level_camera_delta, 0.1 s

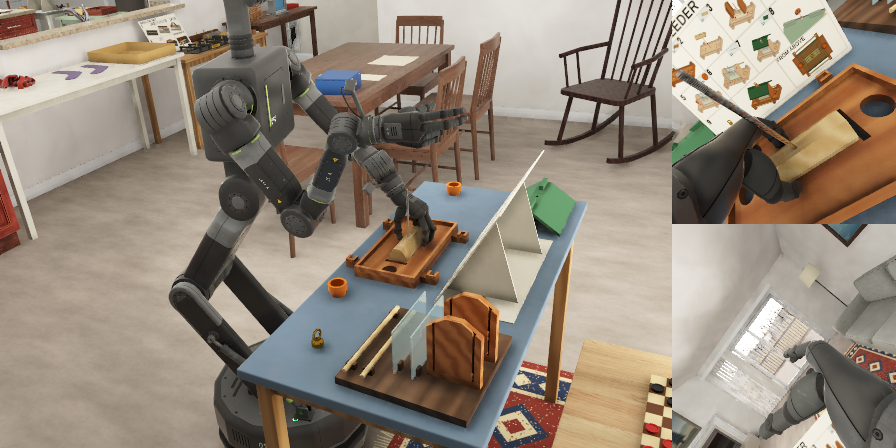R 202 391 1298, 91 -9 40, 39 -8 -92, 96, tips 15 -12 123, 23 106 124, 6 106 125, -10 40 68, -22 38 63. L 152 828 1552, -1 100 -3, -86 0 51, 60, tips 15 -9 124, 24 -84 125, 7 -84 125, -9 -40 66, -21 -40 59. Base. Camera 860, -3 44 90, 100 8 0

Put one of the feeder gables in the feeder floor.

R500501499498499501500t500505501i501491501m500494500r500501498l501501496 L500495500500500500501t500500500i500500500m500500500r500500500l500500499 B500500500
